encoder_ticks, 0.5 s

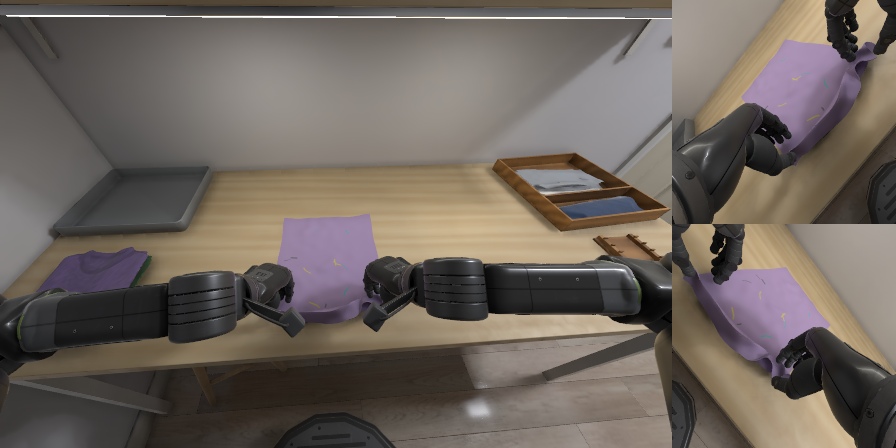R joints 84 50 -86 139 44 -78 69, 392 -108 34, -3 0 -100, 92 38 -3, 22, tips 15 27 125, 22 64 127, 4 65 126, -14 68 123, -29 69 110. L joints 74 45 -76 140 41 -88 70, 387 92 35, -3 0 -100, -94 33 3, 22, tips 15 -27 125, 21 -65 127, 4 -65 126, -13 -68 123, -29 -68 110. Torso joints 175. Base. Head -3 36. Camera 168 -5 496, 69 -4 -72, -5 -100 1
3009,2622,1066,3632,2554,1166,2832,22,15,27,125,22,64,127,4,65,126,-14,68,123,-29,69,110,2892,2555,1185,3636,2517,1046,2839,22,15,-27,125,21,-65,127,4,-65,126,-13,-68,123,-29,-68,110,175,0,0,2048,2014,2458

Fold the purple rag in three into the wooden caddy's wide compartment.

3022,2627,1062,3634,2561,1169,2831,40,15,19,125,21,74,126,4,75,125,-13,75,122,-28,77,109,2897,2560,1191,3637,2525,1046,2835,40,15,-19,124,21,-75,125,4,-74,125,-13,-75,122,-27,-77,109,175,0,0,2048,2014,2459
